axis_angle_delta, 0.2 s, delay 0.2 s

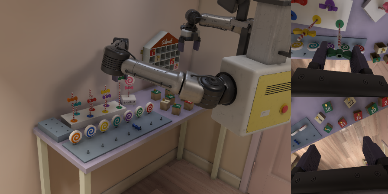R 544 -59 348, 0 0 -100, 0 -100 0, 94. L 580 339 212, 2 -2 -100, 19 -98 3, 51. Base. Camera -728 986 764, 78 -48 -41, -50 -86 7

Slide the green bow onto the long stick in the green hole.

right position: 0.0 0.0 0.1
left position: 0.1 0.0 -0.7; gripper: 4.7
base: 0.0 0.0 0.0
